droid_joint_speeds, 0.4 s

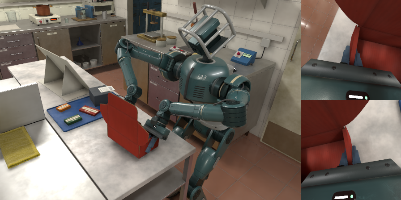R joints 117 29 -126 113 -121 52 -90, 532 -100 51, 62 9 -78, 15 -99 0, 9. L joints 106 31 -112 118 -124 76 -77, 499 108 50, 62 9 -78, 14 -99 0, 9. Torso joints 344. Base. Camera 993 716 751, -55 -67 -50, -78 62 3

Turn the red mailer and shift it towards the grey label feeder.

[0.00, 0.00, 0.00, 0.00, 0.00, 0.00, 0.00, 0.93, 0.00, 0.00, 0.00, 0.00, 0.00, 0.00, 0.00, 0.93, 0.000, -0.024, -0.106, 0.170]
